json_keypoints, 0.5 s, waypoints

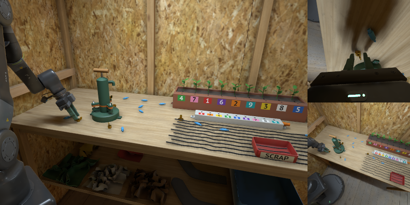R 440 232 890, 32 -24 -92, 62 79 1, 28. Base. Camera 32 -677 1341, 69 62 -38, 67 -74 0
{"arm": {"points": [402.2, 261.1, 1000.2, 425.7, 212.9, 890.2, 455.3, 250.4, 890.5]}, "base": [0.0, 0.0, 0.000]}

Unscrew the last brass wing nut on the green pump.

{"arm": {"points": [470.7, 299.4, 1090.0, 461.9, 242.8, 975.7, 524.8, 304.0, 974.3]}}
